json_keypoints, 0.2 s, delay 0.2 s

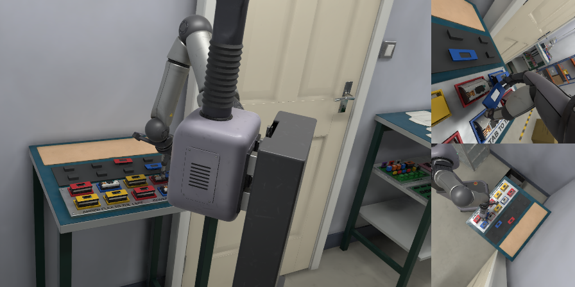R 255 -372 906, 0 0 -100, -39 -92 0, 57, tips 13 3 104, 20 74 105, 5 73 105, -9 34 54. Base. Camera -163 882 1626, 21 -89 -41, -95 -28 13
{"arm": {"points": [255.2, -372.0, 1025.7, 270.4, -336.4, 905.7, 240.5, -407.9, 905.7], "thumb": [13.4, 3.3, 104.1], "index": [20.2, 73.8, 105.4], "middle": [5.1, 72.8, 105.0], "ring": [-8.8, 33.6, 53.5]}, "base": [0.0, 0.0, 0.000]}

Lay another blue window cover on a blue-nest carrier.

{"arm": {"points": [236.6, -328.9, 1022.7, 257.8, -304.9, 902.9, 215.9, -351.4, 902.5], "thumb": [13.6, 6.0, 104.2], "index": [20.2, 72.8, 105.4], "middle": [5.1, 71.1, 105.0], "ring": [-8.8, 33.6, 53.4]}, "base": [0.0, -0.1, 0.000]}
